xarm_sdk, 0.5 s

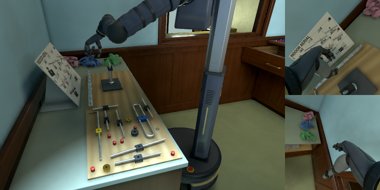R 449 -442 1221, 0 0 -100, 100 0 0, 96, tips 15 -12 123, 21 106 124, 4 106 125, -13 107 122, -28 104 102. L 571 236 983, -1 0 -100, -88 -47 1, 34, tips 15 -22 124, 24 -71 126, 6 -71 125, -10 -40 66, -21 -39 59. Base. Camera -166 1139 1298, 37 -80 -46, -91 -42 -1
right.set_servo_cartesian([448.8, -442.0, 1221.1, -180.0, 0.0, 90.0])
right.set_gripper_position(850)
right.move_thumb(14.9, -12.0, 123.1)
right.move_index(21.1, 105.6, 124.2)
right.move_middle(3.9, 106.2, 125.3)
right.move_ring(-12.5, 106.7, 121.6)
right.move_little(-28.1, 104.4, 102.2)
left.set_servo_cartesian([571.3, 236.3, 983.1, 179.7, 0.1, -62.0])
left.set_gripper_position(303)
left.move_thumb(15.2, -22.0, 124.1)
left.move_index(23.6, -71.4, 125.5)
left.move_middle(6.0, -71.0, 125.3)
left.move_ring(-9.9, -40.2, 66.2)
left.move_little(-20.9, -39.2, 59.5)
base.move(0.0, 0.0, 0.0)

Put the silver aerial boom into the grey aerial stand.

right.set_servo_cartesian([448.8, -442.0, 1221.2, -180.0, 0.0, 90.0])
left.set_servo_cartesian([571.2, 300.5, 879.2, 179.9, 0.2, -52.6])
left.set_gripper_position(306)
left.move_thumb(15.3, -21.4, 124.4)
left.move_index(23.6, -71.6, 125.5)
left.move_middle(6.0, -71.1, 125.4)
left.move_ring(-10.0, -40.3, 66.9)
left.move_little(-20.6, -39.2, 59.5)
